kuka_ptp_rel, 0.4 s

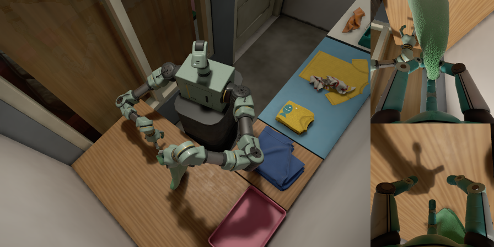R joints 61 43 -66 127 123 -133 19, 386 -192 879, 0 -1 -100, -30 95 -1, 68, tips 0 -42 147, 36 21 147, -36 21 147. L joints 104 33 -68 90 -96 100 73, 510 48 1226, 8 -61 -79, 80 52 -31, 5, tips 0 10 147, 12 -8 145, -4 -6 147. Torso joints 360. Base. Camera 674 439 2204, -32 -35 -88, -50 85 -16

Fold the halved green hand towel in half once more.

L: PTP_REL {A1 -0.76, A2 3.35, A3 -0.58, A4 2.01, A5 0.15, A6 0.90, A7 -1.97}
L: GRIP(29.2)
